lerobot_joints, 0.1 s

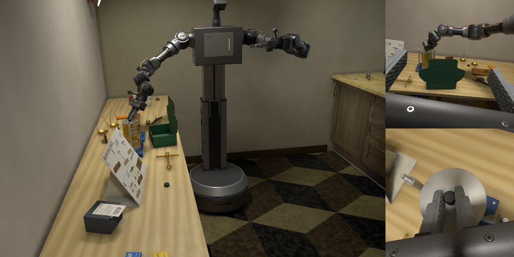R joints 45 49 -38 63 -43 -58 -69, 639 -643 1021, 39 -54 -75, -81 -58 0, 15. L joints 56 62 -39 120 -32 36 -105, 454 170 1387, 1 -100 -7, -99 -1 -13, 110. Torso joints 923. Base. Camera 2555 -475 1637, -93 10 -35, 12 99 -3
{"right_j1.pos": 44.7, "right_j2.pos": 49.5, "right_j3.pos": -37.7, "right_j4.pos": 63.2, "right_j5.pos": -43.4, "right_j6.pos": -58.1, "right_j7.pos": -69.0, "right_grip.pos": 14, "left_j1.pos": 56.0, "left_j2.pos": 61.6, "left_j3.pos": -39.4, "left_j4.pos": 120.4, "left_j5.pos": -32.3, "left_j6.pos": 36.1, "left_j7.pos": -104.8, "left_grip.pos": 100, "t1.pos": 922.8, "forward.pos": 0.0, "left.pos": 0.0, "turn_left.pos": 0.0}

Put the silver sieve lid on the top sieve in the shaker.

{"right_j1.pos": 44.7, "right_j2.pos": 49.5, "right_j3.pos": -37.7, "right_j4.pos": 63.2, "right_j5.pos": -43.4, "right_j6.pos": -58.2, "right_j7.pos": -69.0, "right_grip.pos": 40, "left_j1.pos": 56.0, "left_j2.pos": 61.6, "left_j3.pos": -39.4, "left_j4.pos": 120.4, "left_j5.pos": -32.3, "left_j6.pos": 36.1, "left_j7.pos": -104.8, "left_grip.pos": 100, "t1.pos": 922.8, "forward.pos": 0.0, "left.pos": 0.0, "turn_left.pos": 0.0}
